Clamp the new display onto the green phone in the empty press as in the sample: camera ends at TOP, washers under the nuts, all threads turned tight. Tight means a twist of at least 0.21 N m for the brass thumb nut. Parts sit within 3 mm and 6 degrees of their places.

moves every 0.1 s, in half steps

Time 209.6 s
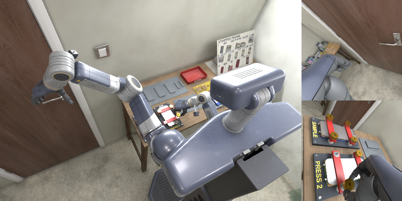C553 R556750407500600500403500524012t515527624i515564625m507545562r490542556l478542551e617738349 L412641352500600500598500482096t515512623i521394624m504394625r487393622l472396602e482645371

R503504499
R503506499498500499500
R501508498
R501510498
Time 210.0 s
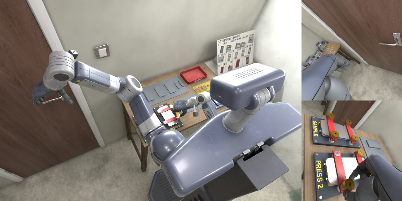C553 R556752407500600499403501523012t515527624i515564625m507545562r490542556l478542551e616738348 L413641352500600500598500482096t515512623i521394624m504394625r487393622l472396602e482645371

R503510499
R503508499
R503506499
hold
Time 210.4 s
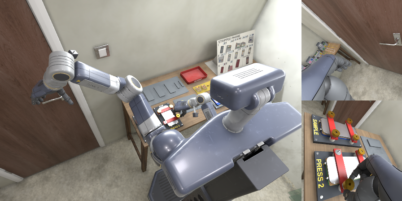C553 R556753408500600499403501523012t515528624i515565625m507545562r490542556l478542551e614738346 L412641352500600500598500482096t515512623i521394624m504394625r487393622l472396602e482645371

hold
R504500497
hold
hold
R505498498t500508498i501492498r500501500
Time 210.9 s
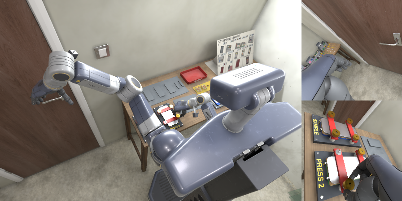C553 R556754407500600499403501524012t515528624i515565625m507545562r490542556l478542551e614738345 L412641352500600500598500482096t515512623i521394624m504394625r487393622l472396602e482645371

R510498498t500503500i500497500e487498490
R515498496502500501500t500499500i500501500r500499500e475496477
R524498496t500496500i500501499r500499500
R531500505t500494500i500500499
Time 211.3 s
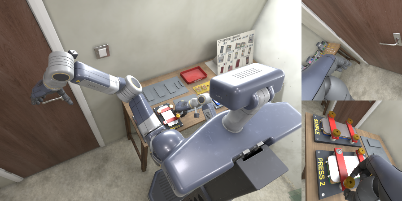C553 R558753407500600500403500523014t515529624i514571626m507545562r490542556l478542551e609737341 L412641352500600500598500482096t515512623i521394624m504394625r487393622l472396602e482645371

R533500515t500494500i501498499
R537502515t500495500i501495499m500499505r500500503l500498504
R538502504i502493499m500498507r500499504l500499503
R528500487i502492499m500498508r500499508l501498506
